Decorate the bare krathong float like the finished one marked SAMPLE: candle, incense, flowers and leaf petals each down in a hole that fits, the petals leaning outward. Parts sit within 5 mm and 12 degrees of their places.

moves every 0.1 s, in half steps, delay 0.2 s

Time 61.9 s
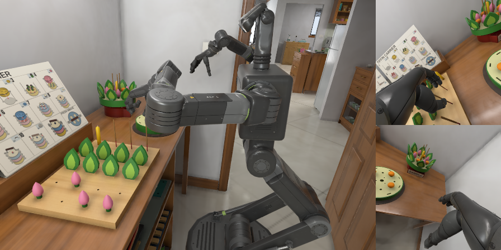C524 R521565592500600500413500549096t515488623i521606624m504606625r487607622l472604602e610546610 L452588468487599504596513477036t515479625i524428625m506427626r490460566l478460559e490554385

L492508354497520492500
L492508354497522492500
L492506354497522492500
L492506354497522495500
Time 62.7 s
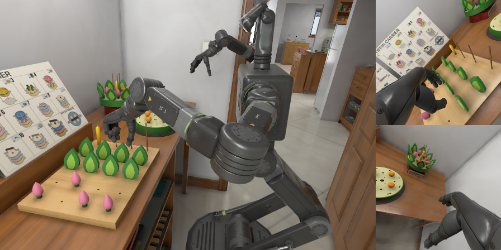C524 R522565591499600500413499549096t515488623i521606624m504606625r487607622l472604602e610546610 L449591410497600503586504450036t515479625i524428625m506427626r490460566l478460559e530557350

L493534366495520496500
L494560389498516497500
L495580420496510498500
L496576455
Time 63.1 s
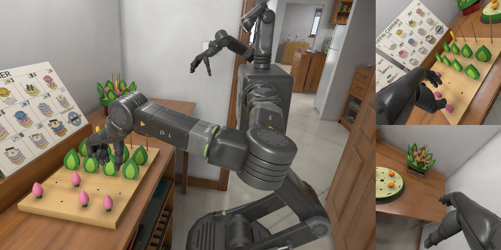C524 R522565591499600500413499549096t515488623i521606624m504606625r487607622l472604602e610546610 L448598387499600501580501441036t515479625i524428625m506427626r490460566l478460559e539557347

L498556482497502499500
L499528498
hold
L499500503
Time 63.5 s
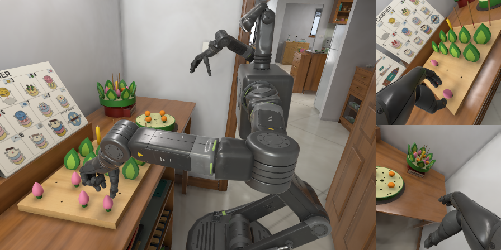C524 R522565591499600500413499549096t515488623i521606624m504606625r487607622l472604602e610546610 L448610381500600500579500439036t515479625i524428625m506427626r490460566l478460559e540558346

L498500501
hold
hold
hold
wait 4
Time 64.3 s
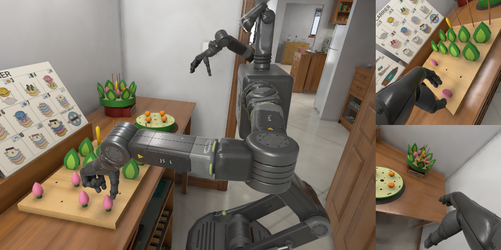C524 R522565591499600500413499549096t515488623i521606624m504606625r487607622l472604602e610546610 L448610381500600499579499439036t515479625i524428625m506427626r490460566l478460559e540558346

L498500504
hold
L498500504
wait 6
L497520499
L499540498
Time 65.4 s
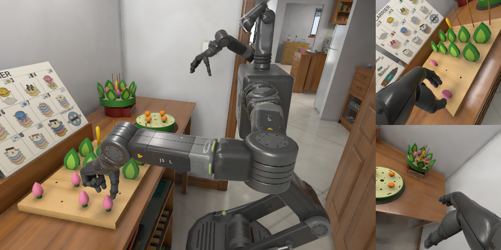C524 R522565591499600500413499549096t515488623i521606624m504606625r487607622l472604602e610546610 L448610381500600499579499439036t515479625i524428625m506427626r490460566l478460559e540558346

L500552500502500499500
L498544501t500497500i500503500m500504499
L498528501501502502500t500494500i500505500m500506499
hold
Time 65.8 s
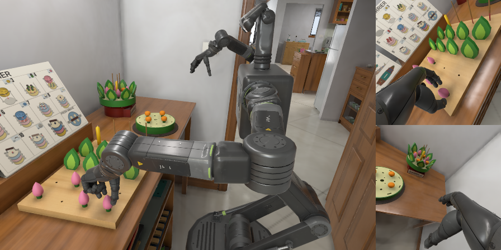C524 R522565591499600500413499549096t515488623i521606624m504606625r487607622l472604602e610546610 L448618381501600500579500439035t515478625i524428625m506428626r490460566l478460559e539560347

Lt500495500i500505500m500505500
Lt500495500i500505500m500504500
Lt500495500i500505500m500504500
Lt499500500i500503500m500499500
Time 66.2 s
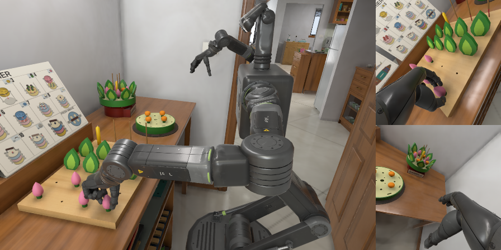C524 R522565591499600500413499549096t515488623i521606624m504606625r487607622l472604602e610546610 L448620381500600500579500438024t515473625i524434625m506434625r490460566l478460559e539560347

Lt500494498i499502499m500502499
Lt501488496i499504498m500505498r500500497l501500498
Lt502486496i499505498m499506498
L498494501t501490497i499504499r500500497l501500497
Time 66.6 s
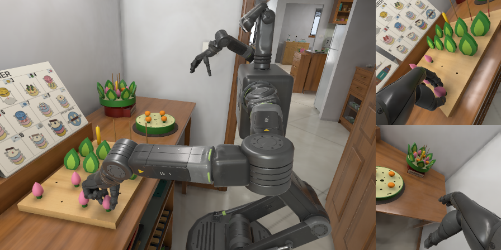C524 R522565591499600500413499549096t515488623i521606624m504606625r487607622l472604602e610546610 L448620381500600500579500438022t515472625i524436625m507434625r490460566l478460559e539560347

L498470501t501491498r500500497
L499440503i499505499l501500498
L499404513r500500497l500500498
L501382531
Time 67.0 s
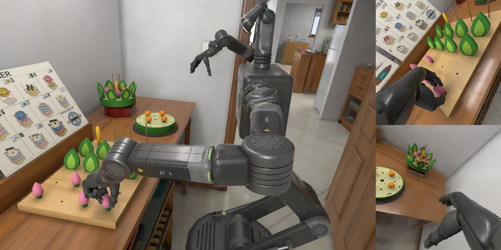C524 R522565591499600500413499549096t515488623i521606624m504606625r487607622l472604602e610546610 L448616381500600500579501438021t515471624i523435625m506435625r490460562l479460556e540559346

L502382561500502500500t501489497r500499497l500500498
Re502500499 L503402592499506498500t501488497r500499497l500499498e464488512
L505436619499506498500t501486496i500506498m500506497l500499498
L505466638500506500500r500499498l500499498
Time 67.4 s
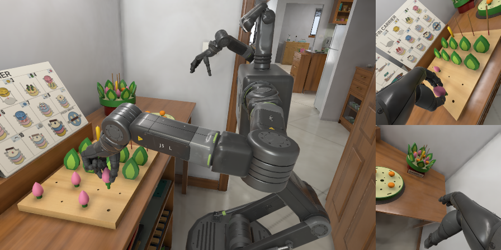C524 R522565591499600500413499549096t515488623i521606624m504606625r487607622l472604602e610546610 L449593392500600500578501437021t515471624i523436625m506435625r490459558l479460553e537557347

L508490646502506499500i499506498m500507498
L507496644502506499500r500499499l500499499
L507496644500506500500r500498499e423494539
L509496643500506500500e416490551
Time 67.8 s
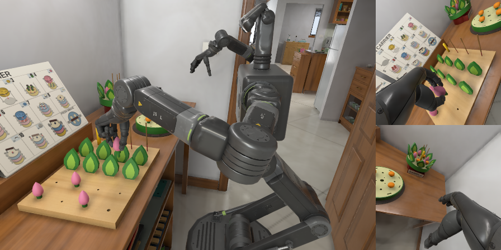C524 R522565592499600500413499549096t515488623i521606624m504606625r487607622l472604602e610546610 L450588420500600500575500434020t515471624i524436625m506435625r490458556l478459551e524557353

L508496646500508500500e411490561
L510498645502508499500e411492571
L510498645503506501500e413490582
L509496643501506502500e417486591
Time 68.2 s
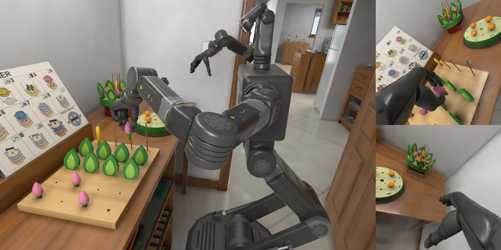C524 R522565592500600500413499549096t515488623i521606624m504606625r487607622l472604602e610546610 L452588449500600500572500430020t515471624i524436625m506435625r490457556l478458551e506555365

L507496641501506502500
L509498643500506500500
L509496643501506502500
L509496643501506502500e445486623
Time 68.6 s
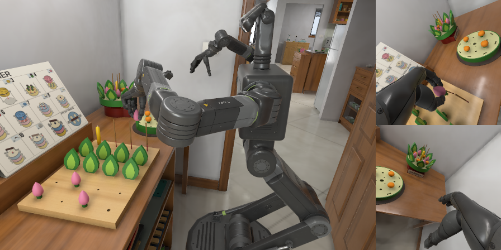C524 R522565592500600500413500549096t515488623i521606624m504606625r487607622l472604602e610546610 L454587474500600500569500428020t515471624i524436625m506435625r490457556l478458551e490552385

L509496640501506502500e458484624
L509496640501506502500e466488630
L510494642503506501500e477490633
L509498640503506501500
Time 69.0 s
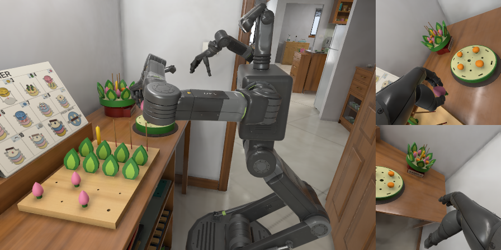C524 R521565592500600500413500549096t515488623i521606624m504606625r487607622l472604602e610546610 L456586507499600500566500425020t515471624i524436625m506435625r490457556l478458551e481549410

L509496640501506502500
L508500639501506502500e512492638
L509516636501506502500e525482632
L506538625e532498625
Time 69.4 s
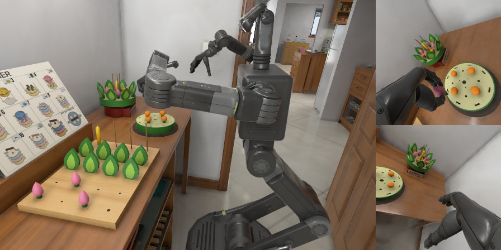C524 R521565592500600500413500549096t515488623i521606624m504606625r487607622l472604602e609546611 L458587536500600500562500422020t515471624i524436625m506435625r490457556l478458551e480548438

L505568595503504501500e527530599
L502590561e519558562
L499580527e510556529
L497558507
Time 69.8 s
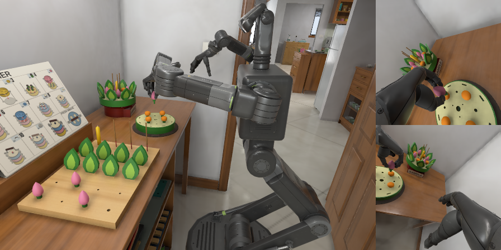C524 R522565592499600500413500549096t515488623i521606624m504606625r487607622l472604602e609546611 L460596556500600500560500420020t515471624i524436625m506435625r490457556l478458551e486552458

L496526498
L499510496501500502500
L501500497
hold
